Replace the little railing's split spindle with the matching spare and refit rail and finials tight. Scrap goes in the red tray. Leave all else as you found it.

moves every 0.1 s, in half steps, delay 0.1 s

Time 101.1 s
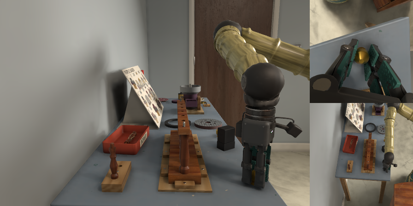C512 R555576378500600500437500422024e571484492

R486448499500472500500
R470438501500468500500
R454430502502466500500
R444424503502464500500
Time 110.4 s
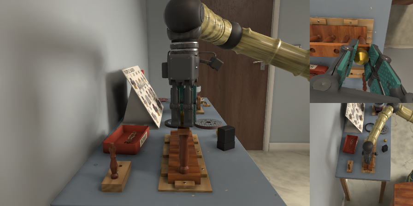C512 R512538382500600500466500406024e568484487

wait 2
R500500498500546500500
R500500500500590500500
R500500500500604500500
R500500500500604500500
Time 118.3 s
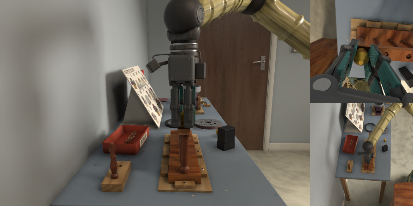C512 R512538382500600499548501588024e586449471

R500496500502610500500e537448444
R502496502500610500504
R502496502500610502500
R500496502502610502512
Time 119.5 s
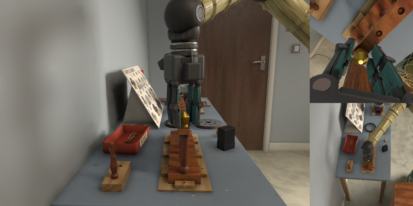C512 R512538382500600500590500543036e589445466

R500500498502390500500
R502500498502390500500
R502500498500390498500
R500502500500392498500
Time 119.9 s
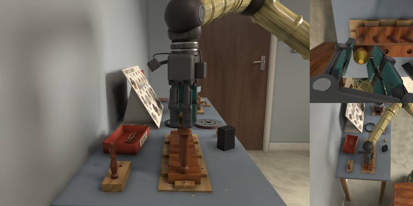C512 R512538382499600500528500596036e582455475

R498502500500396500500e483532517
R500500498500402500500
R502498498500404500500
R500500500500398500500
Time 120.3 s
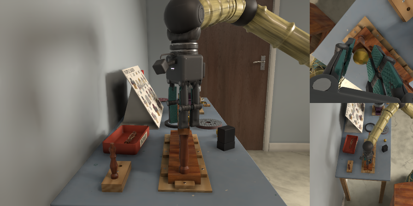C512 R512538382500600500452500588036e578463480

R500502500502394498500
R502500498502394498500
R502500496500396500500
R500500500500396500500
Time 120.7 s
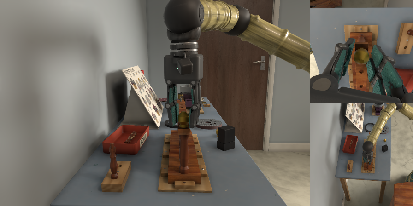C512 R512538382500600500404500528036e574472484

R500500500500396500500
R500500498500396500500
R500500498502394500500
R500500498502396500500
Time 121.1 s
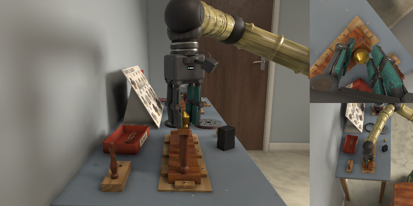C512 R512538382500600500413499451036e570480487

R500500498500396500500
R502502500500396498500
R500500500502394500500
R500500498502396500500
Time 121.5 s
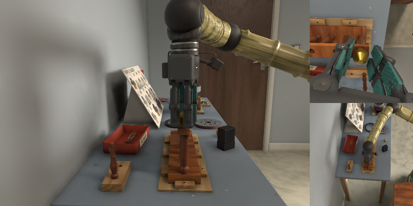C512 R512538382500600500484500401036e567489488

R502500500502396500500
R502500500500396500500
R500500500500394500500
R500500498500418500479
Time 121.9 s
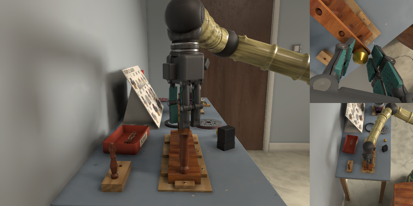C512 R512538382500600500559500419036e565494489

R500500498500462500500
R500500500502490500500
hold
hold
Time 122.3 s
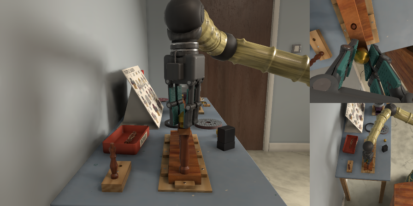C512 R512538382500600500579500439024e564495488

R500500500500500500500
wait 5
R500502500
hold
hold
R500502500500544500500
R500502500500586500500
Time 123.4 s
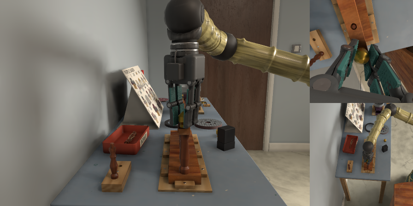C512 R512538382500600500576500436024e564495488

R500502500498600500500
R500502500498602500500e506480498
R500502500500602500500
R500502500500602500500
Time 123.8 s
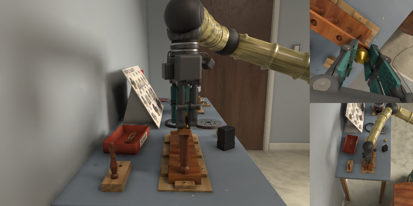C512 R512538382500600500501500400024e566489488

R500502500500602500500
R500502500500606500500
R500502500500606500500
R500502500500606502500
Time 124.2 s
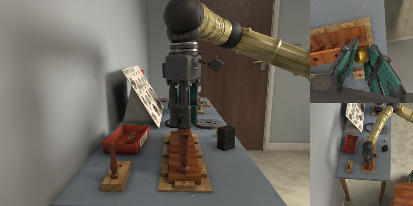C512 R512538382500600500437500422024e568484487

R500502500500606502500
R500502500500608502500
R500502500500608502500
R500502500500606502500
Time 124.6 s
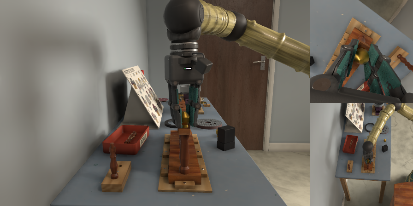C512 R512538382500600500400500492024e572476485

R500502500500606502500
R500502502500606502500
R500502502500606502500
R500502502500608502500
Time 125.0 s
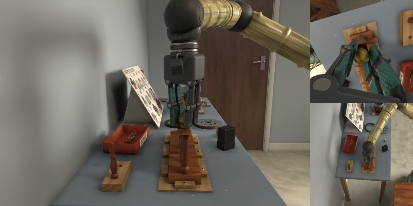C512 R512538382500600500426501567024e575468482

R498502502500606502500
R498502502500606500500
R498502502502606500500
R500502502502606500500
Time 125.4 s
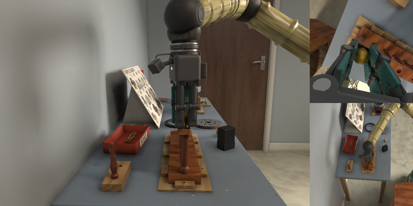C512 R512538382500600500497501600024e580459478

R500502502502588502500
R500502502502560502500
R500502502500544500500
R500502504500540500500
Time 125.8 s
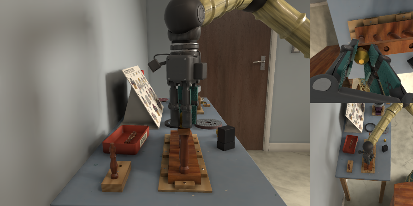C512 R512538381500600500553500585024e585451472

R500502502500540500500
R500502502500540500500
R500502502500540500500
R500502502500540500500
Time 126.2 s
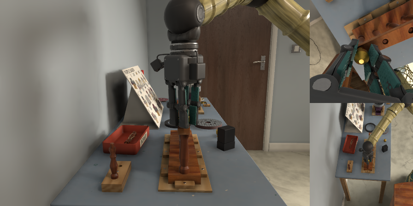C512 R512538381500600500579500562024e588447468

R500502502500540500500
R500502502500540500500
R500502502500540500500
R500502504502540500500
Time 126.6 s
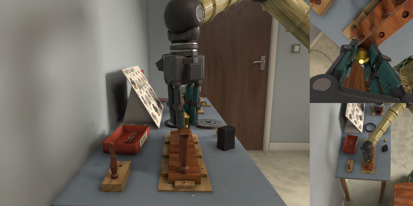C512 R512538381500600499592500538024e590444465

R500502504502540500500
R500500504502540502500
R500500502500534502500
R500500502500524500500
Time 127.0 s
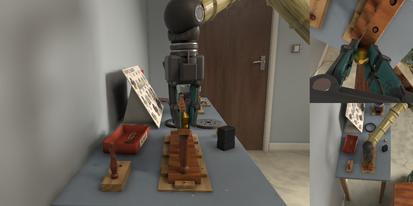C512 R512539381500600500599500510024e593441461

R500500500500496500500
hold
hold
hold
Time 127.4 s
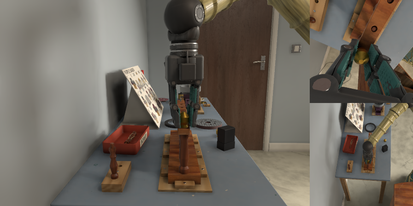C512 R512539381500600499600500508024e593440460

hold
R500500502500496500522
hold
hold
hold
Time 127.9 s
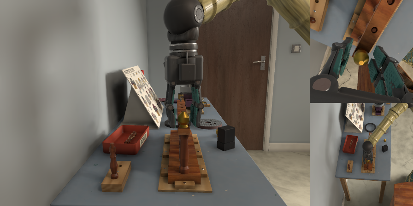C512 R512539382500600499600500509046e593440460

R502496498
R500482498500490500500
R500466500500480500500
R506456506500472500500
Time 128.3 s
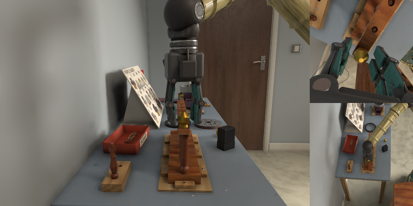C512 R512536382500600499599500515046e593440461

R511452517502468500514
R518452535500464500500
R528460551500464500500
R537486568500464500500
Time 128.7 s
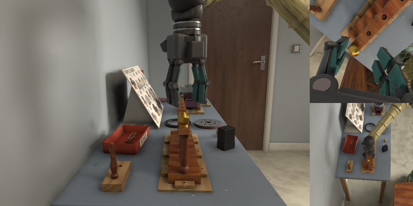C512 R515526387500600499592500539060e596439469

R543514574500464500500
R546530580500464498500
R548538584502466498500
R548540586502466500500
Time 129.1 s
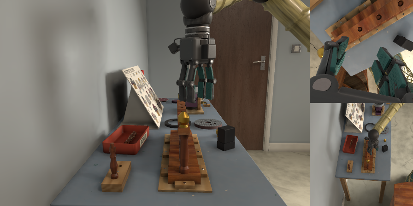C512 R524529404500600499578501562060e602440487

R548540584500464500500
R548540584500464498500
R548540584502464498500
R548540582502464498500
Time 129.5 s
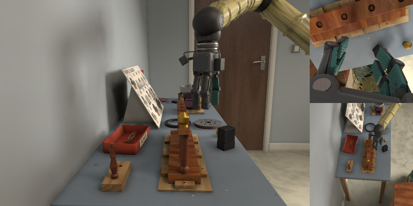C512 R535538423499600499558501581060e609446508

R548540584502464498500
R548540586500466500500
R548538584500466500500
R548538582502464498500
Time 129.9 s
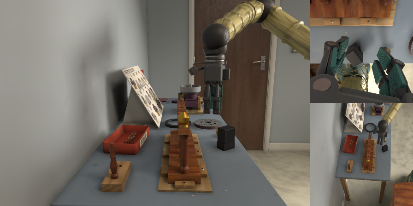C512 R547548444499600499531501595060e622457533

R546540580502464498500
R539546570500464500500
R531552556500466500500
R518548533502472498500
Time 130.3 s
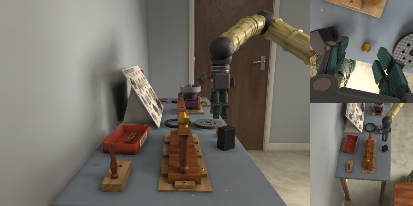C512 R555557458499600499507501600060e630467545

R507538512502478498500
R502522500502488500500
hold
hold
